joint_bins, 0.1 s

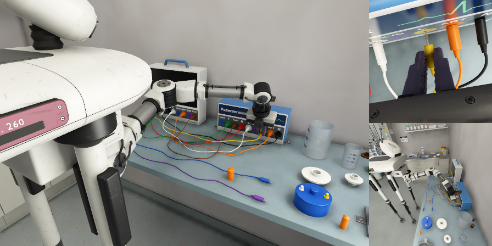R joints -12 104 94 79 -82 -80 -69, 853 -278 59, 40 1 -92, 0 -100 -1, 11. Torso joints 550. Base. Camera -103 -472 535, 77 47 -42, 51 -86 -2

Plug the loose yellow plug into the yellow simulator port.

129 128 128 126 128 128 129 0 128 128 128 128
